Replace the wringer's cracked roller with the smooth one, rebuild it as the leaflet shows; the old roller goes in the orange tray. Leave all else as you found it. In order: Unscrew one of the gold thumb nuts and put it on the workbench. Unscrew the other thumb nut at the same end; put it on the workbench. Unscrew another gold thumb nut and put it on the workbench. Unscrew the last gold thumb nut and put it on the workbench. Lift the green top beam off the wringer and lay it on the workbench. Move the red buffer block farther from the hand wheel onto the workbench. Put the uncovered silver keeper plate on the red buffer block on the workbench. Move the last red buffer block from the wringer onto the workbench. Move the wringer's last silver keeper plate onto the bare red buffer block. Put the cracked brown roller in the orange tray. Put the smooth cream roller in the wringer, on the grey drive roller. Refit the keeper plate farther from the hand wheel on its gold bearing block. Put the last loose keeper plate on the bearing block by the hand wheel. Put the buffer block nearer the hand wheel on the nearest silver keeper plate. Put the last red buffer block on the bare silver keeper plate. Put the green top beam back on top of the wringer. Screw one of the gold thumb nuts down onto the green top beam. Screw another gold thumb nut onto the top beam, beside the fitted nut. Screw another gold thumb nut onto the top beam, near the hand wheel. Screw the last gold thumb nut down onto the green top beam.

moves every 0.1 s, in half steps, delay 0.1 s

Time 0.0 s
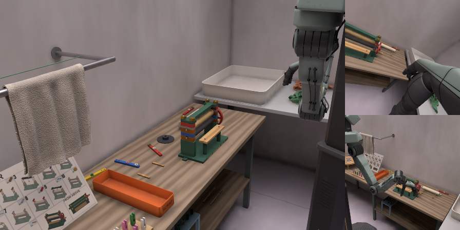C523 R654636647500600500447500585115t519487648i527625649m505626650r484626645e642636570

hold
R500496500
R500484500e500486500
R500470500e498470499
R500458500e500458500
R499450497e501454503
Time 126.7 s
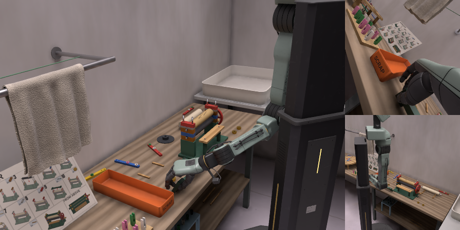C523 R494710540465591522407464501023t513534651i527588650m505565648r486549578e610645580

hold
R502504501497502497500t499507498m500494497
R504506499494506494500t500499500m500499500
R507506498492508493500i500501500m500501500
R505504498492508493500t499499500
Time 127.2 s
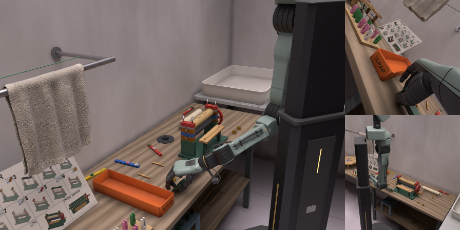C523 R495711540469593520406467506026t514533651i527588650m505567649r486549578e610645579

R505504498494508494500i500502500m500499499
R505504498494508494500t499499500i500502500m500498499
R505504498493508491500t499496499i500505500m500502499
R504506499493508491500t502494498i501509500m501511499r500500501
R504506499492510493500t504492497i502511500m501517499
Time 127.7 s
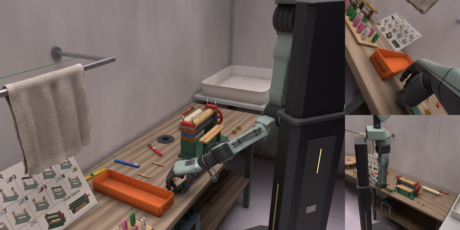C523 R497712539476596517405474515039t515527650i528595650m504575649r486549578e608645578

R505502498492510493500t505490497i502512500m504520499r500499502
R503500497494508494500t504490497i502511500m503513500
R503500499494508494500t502492500i501511500m502509501
R504502499494508494500t500493501i501511500m500507501
R505502498494508494500t499493502i500510500m500509501
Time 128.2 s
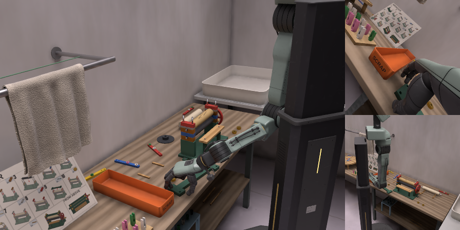C523 R498712539483598512405480524072t520514647i530612650m508597649r486548580e607645577

R505504498494508494500t499494501i500508500m500508501
R504504499494508494500i500503500m500505500
R504502499494508494500i500499500
R505502498493506495500
R505502498496504499500i500498500
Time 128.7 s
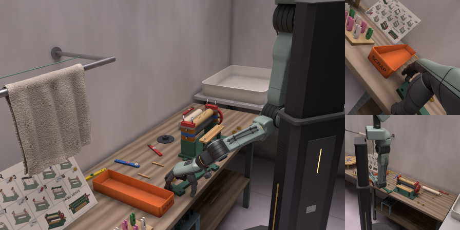C523 R500713538489599507406488532087t519507649i530620650m508606650r486548580e605645577

R507504498i500498500
R507504498i500497500
R505504498i500497500
hold
R502500501i500498500
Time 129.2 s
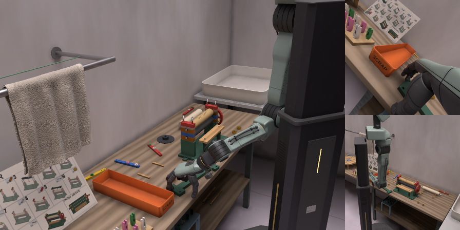C523 R501714537489599507407487533086t519506649i530615650m508607649r486548580e606645577

R502488501i500498500
R500474500i500497500m501498501
R500458500m501499500
R500448500i500497500
R500448500m500501500
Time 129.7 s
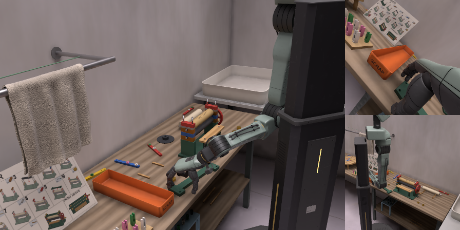C523 R501706537489599506407488533083t519506649i530611650m509605650r486548580e607645578

R500458500i501497500
R500478500i501497500
R500494500i500497500
Ri500497500
hold
Ri500499500
Rt500498500i498503500m499494498
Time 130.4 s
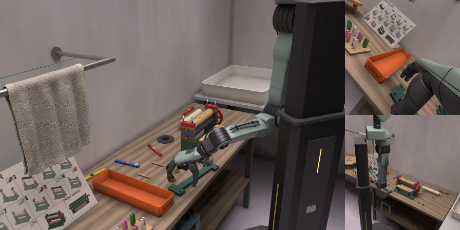C523 R501700538489599507407488533080t519507649i531606650m509606650r486548580e607645578

Rt500492501i495509501m498474488
Rt500485500i492515500m498456468
Rt501484498i492514498m500458454
Ri494508498m503477457
hold
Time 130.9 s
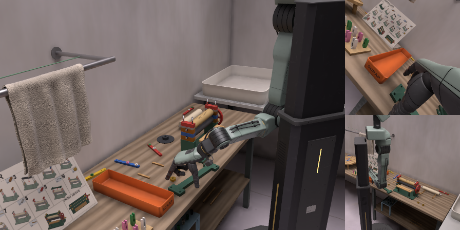C523 R501700538489599507407488533081t519489648i521623649m508554601r486548580e607645578

Rm500498490
Rm500499496
Rm500500498
hold
R500496500t500506502i500494502
R501468504501502498500t500510502i500491502
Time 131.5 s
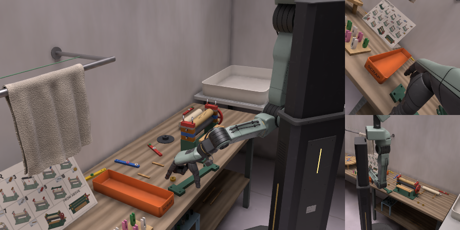C523 R501700538489599507407488533082t520487647i520625648m508552590r486548580e607645578

R501432511499502497500t500512501i500488501
R502404530499504497500t500511500i500489500
R506392555499508497500t499500500i499500500
R510398580497510497500t500499500i500501500
R513412602498510495500t500502500i500497500
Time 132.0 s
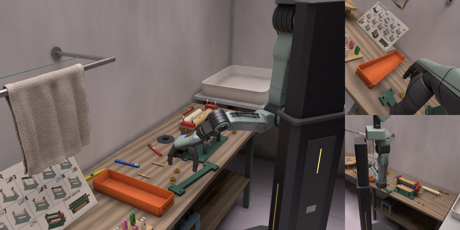C523 R502678546491599505408490538064t519500649i519613651m508552590r486548580e609645579

R516430618498510495500t500503499i500498499
R516446626498510495500t500503500i500497500
R516460626499510496500t500501500i500499500
R515472622499510496500t500505500i500494500m500500499r500501499
R514480617499510496500t499500500i500501500m501500500r500501500
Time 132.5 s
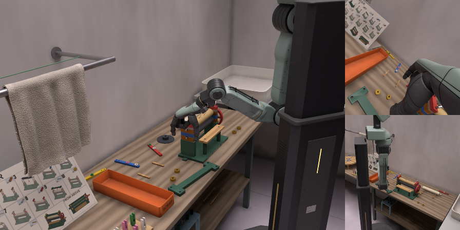C523 R506662575495600502411495545058t520503649i520608650m508552590r486548580e612645582

R514484617499508496500t500504500i500496500m500500499r500500499
R515488615499508496500t500499500i500502500m500500501r500500501
R516492613501508498500
R515496611501508498500
R511498591501506498500
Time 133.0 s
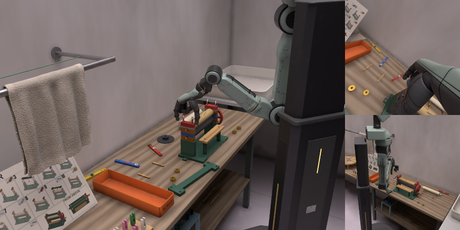C523 R511658609499600500415499552056t519505649i519608650m508552590r486549580e611645583

R508504564
R505524534503502499500
R502544511
R500556500
R501556498
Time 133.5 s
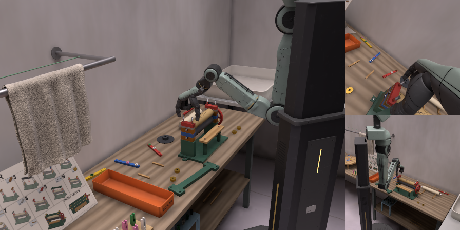C523 R512665621500600500416500554056t519505649i519608650m508553590r486549580e613645583

R500536500
R500514500
hold
hold
Rt500502500i500498500
Rt500506500i500494500
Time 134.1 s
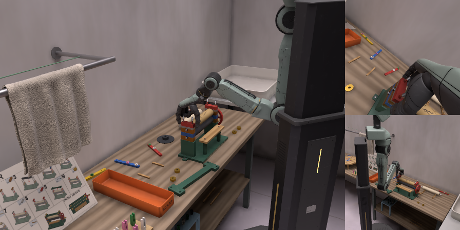C523 R512671621500600500416500554057t519505649i519608650m508553590r486549580e616645582

Rt500509500i500491500
Rt500511500i500490500
Rt500499500i500501500
Rt500501500i500497500m500500499r500500499
Rt500508500i501490500m500499496r500500496
Rt501515499i502484499
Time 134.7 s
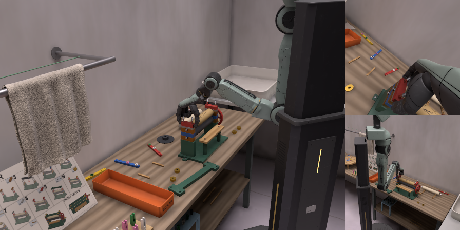C523 R512671621500600500416500554045t520512649i519601650m508553589r486549579e616645582

R500490500m500500496r500500496
R500472500t501517498i501482498m500500496r500500497
R501456498i501482498m500500496r500500497
R501452498m500500496r500501497
R500452500m500500496r500501497
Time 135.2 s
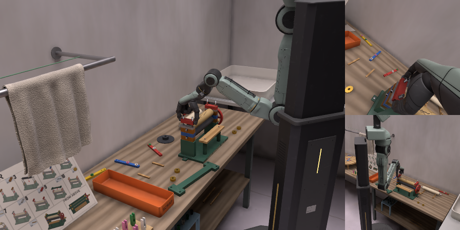C523 R512664621500600500416499554043t520514649i519599650m508552582r486549573e612645583

R500450500
R501452498m500500497r500501497
R499454497
R493466489m500501498r500501497
R483488471
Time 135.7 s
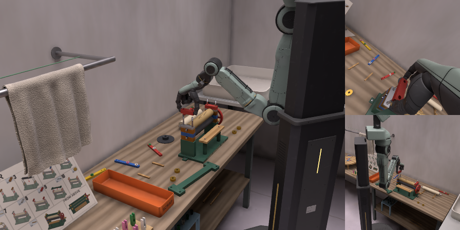C523 R512653621500600500416499554043t520513649i519599650m508552578r486551569e606645585

R474518453m500502498r500501499
R466550440
R465580437
R470606447
R479620463
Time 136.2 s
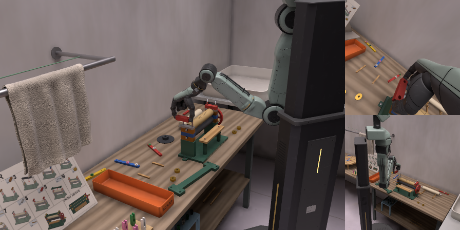C523 R504664606501600501416500554044t520513649i519599650m508554575r486552567e608645583

R487628476
R491630484
R494630487
R496622492
R499606497
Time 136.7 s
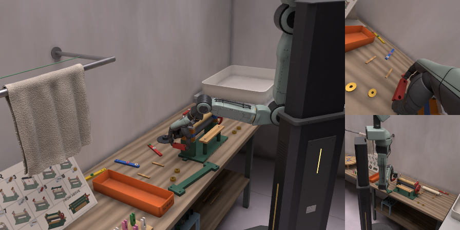C523 R500699600501600500416501554044t520513649i519599650m508554575r486552567e613645583

R500584500
R500558500
R502534501
R502514501
hold
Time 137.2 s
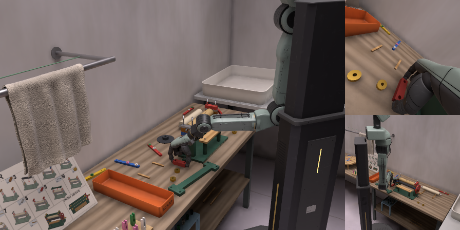C523 R500716600500600500416500554044t520513649i519599650m508554575r486552567e613645583

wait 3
Rt500509500i501490500
Rt500501500i500499500
Rt500499500i500501500
hold
Rt500499500i500501500
hold
Rt500496500i500504500
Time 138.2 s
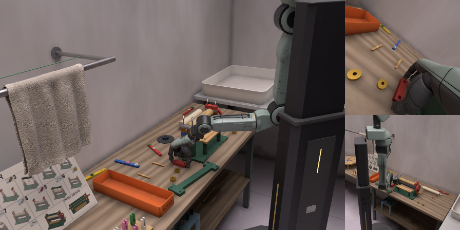C523 R500716600500600500416500554048t520511649i519601650m508554575r486552567e613645583

Rt500493500i500507500m500499506r500498505
Rt500494500m500497509r500499506
Rt500497500m500498509r500499506
R500486500m500500507r500499506
R500454500m500501505r500498505
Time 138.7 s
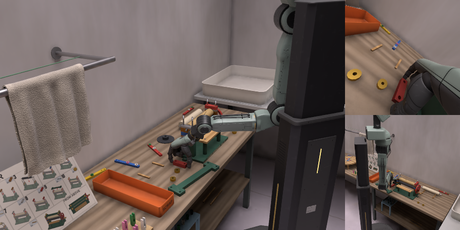C523 R500716600500600500416500554056t520505649i519608650m508552584r486550573e613645583

R501420503r500499504
R502390505
R505372510m500500501
R511366517r500500501
R516368527
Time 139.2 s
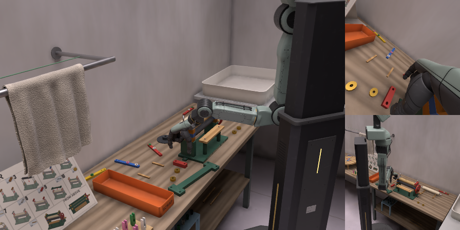C523 R501688602499600500416499554057t520504649i519608650m508553589r486549579e614645583

R524372542
R533390558
R541422571
R538456566
R526484547
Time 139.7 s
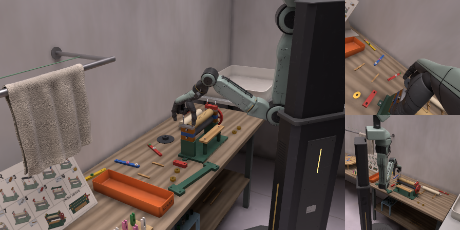C523 R508662614499600500416499554057t520504649i519608650m508553590r486549580e610645584

R514512526
R505544510
R501564503
R502566501
R502552501
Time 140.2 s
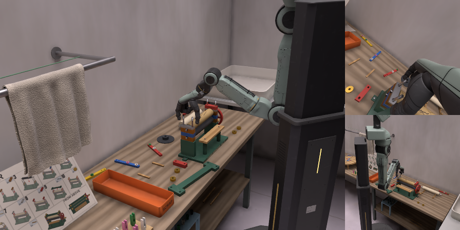C523 R512669621500600500416500554057t520504649i519608650m508553590r486549580e615645582

R501526498
hold
hold
hold
Rt500503500i501497500
Rt500506500i501494500
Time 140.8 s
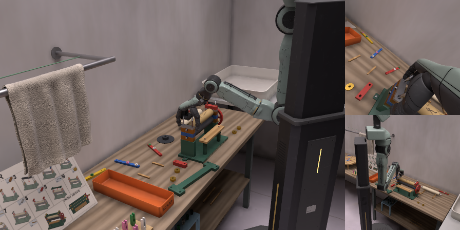C523 R512675621500600500416500554057t520504649i519608650m508553590r486549580e617645582

R500500500t500509500i500491500
Rt500510500i500490500
Rt500499500i500499500
Rt500501500i500496500m500500499r500500499
Rt500507500i501491500m500500496r500500496
Rt500511500i501488500
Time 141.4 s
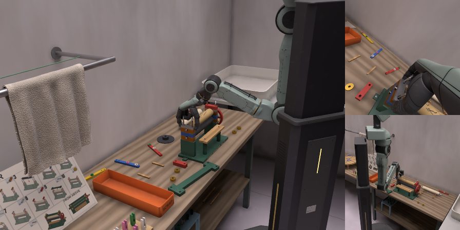C523 R512675621500600500416500554045t520513649i520600650m508553588r486549578e617645582

R500490500m500500496r500500496
R500472500t501513499i501486499m500500496r500500497
R500456500m500500496r500500497
R500450500m500500496r500501497
R500450500m500500496r500501497
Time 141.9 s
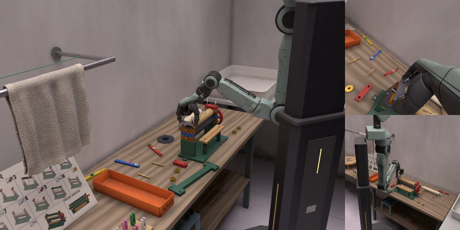C523 R512668621500600500416500554043t520513649i520599650m508553582r486549573e615645582

R501452498
R501452498m500500497r500501497
R500452500
R498458495m500501498r500501498
R491474482
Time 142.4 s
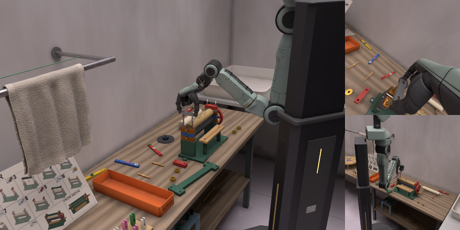C523 R512655621500600500416499554044t520513649i520599650m508553577r486551569e609645585

R481498464
R468526445
R463556434
R466586440
R474608453
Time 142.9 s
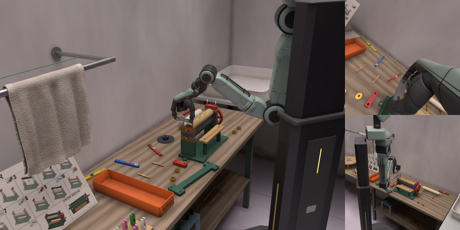C523 R505662608500600501416500554044t520513649i520599650m508554576r486551568e607645584

R484622467
R489628477
R493628485
R497620490
R499604496
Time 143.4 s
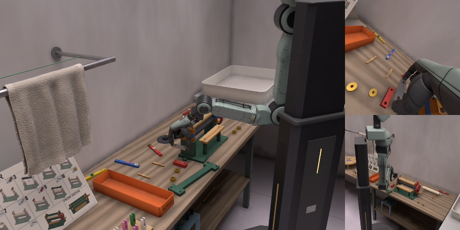C523 R501698600501600500416500554044t520513649i520599650m508554576r486551568e614645583

R500582500
R502556501
R502534501
hold
hold
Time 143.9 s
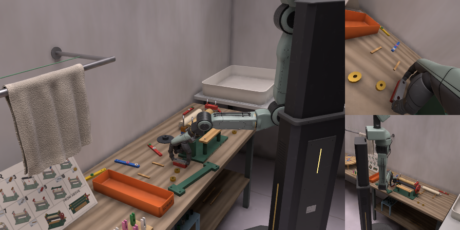C523 R501712600500600500416500554044t520513649i520599650m508554576r486551568e614645583

hold
Rt500510499i501489499r500501499
R500500500t500504500i500496500r500500499
Rt501500500i500501500r500499500
Rt500499500r500499501
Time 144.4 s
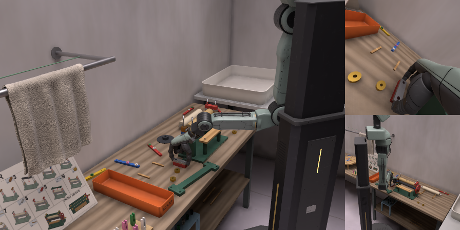C523 R501712600500600500416500554045t520512649i519599650m508554576r486551567e614645583

Ri500501500
Rt500499500i500501500
Rt500498500i500503500
Rt500494500i500506500m500499503r500499503
Ri500506500m500500507r500499506
Rm500500507r500499507
R500496500m500500507r500499507
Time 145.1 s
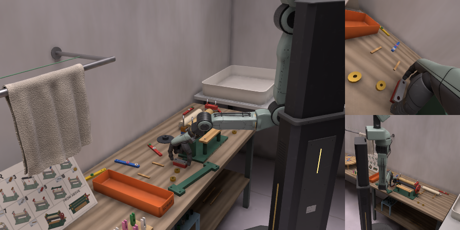C523 R501712600500600500416500554054t520506649i519606650m508553580r486550572e614645583

R500470500m500499506r500499505
R502438501m500499505
R503406503
R506382508r500500501
R509370516
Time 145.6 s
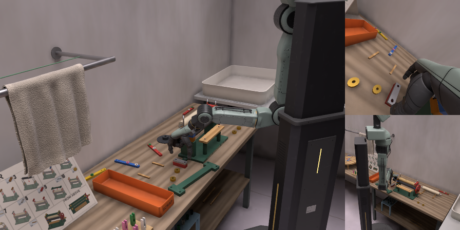C523 R501699600500600500416499554056t520505649i519608650m508552589r486548579e615645583

R514368526
R524374542
R535386559
R548416576
R555448591t499500500
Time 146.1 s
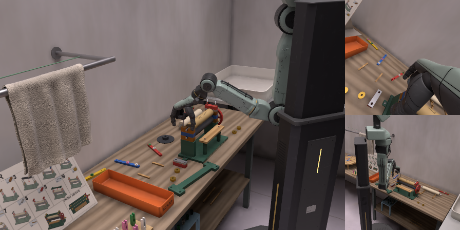C523 R508663611499600500416499554056t520505649i519608650m508552589r486548580e611645583

R560474597
R560492597
R558500594
R557500594
R558500594
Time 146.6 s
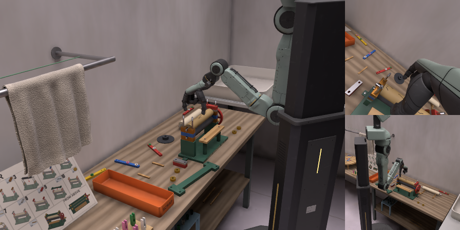C523 R524658637499600500416500554056t519505649i519608650m508552589r486548580e612645584

R560500597
R560500597
R560500597
R562500602
R558500594
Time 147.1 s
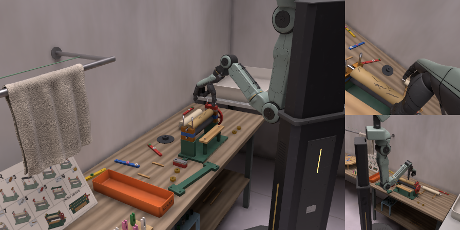C523 R538658661499600500416500554056t519505649i519608650m508552589r486548580e610645589

R545502571
R527510543
R511530518
R501550503
R499560497
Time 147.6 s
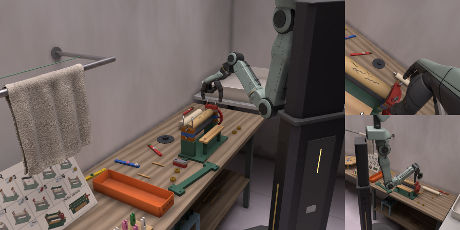C523 R548663678500600500416500554056t519505649i519608650m508552589r486548580e609644595

R500550500
R500526500
R500506500
hold
hold
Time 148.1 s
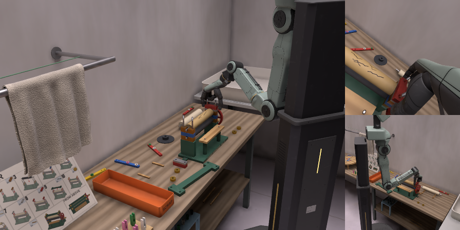C523 R548671678500600500416500554056t519505649i519608650m508552589r486548580e610645593

Rt500502500i500498500
Rt500505500i500494500
Rt500509500i500491500
Rt500510500i500490500
Rt500499500i500499500
Rt501502500i501495500m500500499r500500499
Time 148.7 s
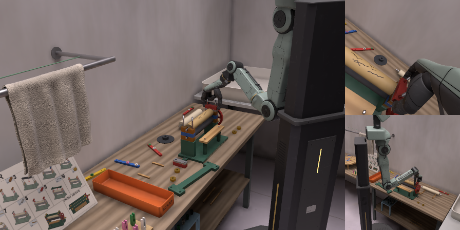C523 R548671678500600500416500554046t520511649i519600650m508552589r486548580e610645593

Rt501510500i501489500m500500496r500500496
Rt501515499i502484499
R501492498m500500496r500500496
R501472498t500517498i501482498m500500496r500500497
R500454500m500500496r500500497
R500448500i502481498m500500496r500501497
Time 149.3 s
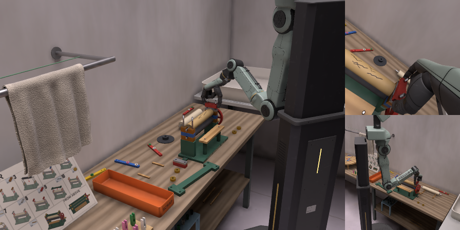C523 R548667678500600500416500554043t519514649i519599650m508552583r486548574e610645593

R500450500t501516498i502482498m500500496r500501497
R500450500
R502450501m500501497r500501497
R506456506
R514468522
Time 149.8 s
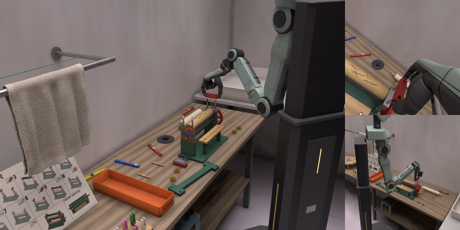C523 R549652678500600501416500554044t519513648i519598650m508553577r486550569e606643601

R531490545t501518499m500501499r500502499
R548514569
R559542586
R561568587
R554592576
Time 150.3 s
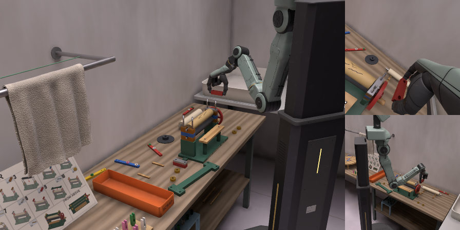C523 R560657695500600500416500554044t519513649i519598650m508554576r486552568e607641609

R542610561
R531624545
R523632531
R514636520
R508630513
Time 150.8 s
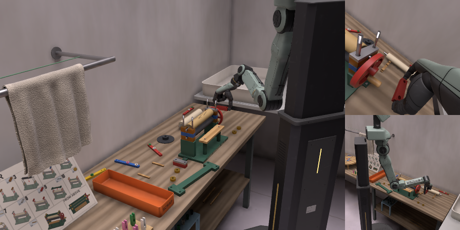C523 R569689708500600499416500554044t519513649i519598650m508554576r486552568e610641612

R504616506
R501594503
R501568498
R501540498
R501518498
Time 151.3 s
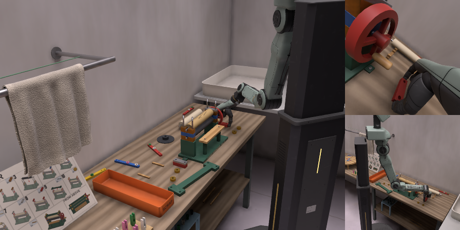C523 R570715710500600499416500554044t519513649i519598650m508554576r486552568e610640615

hold
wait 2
Rt501511499i501490499
Rt500502500i500498500
Rt500499500i500501500
hold
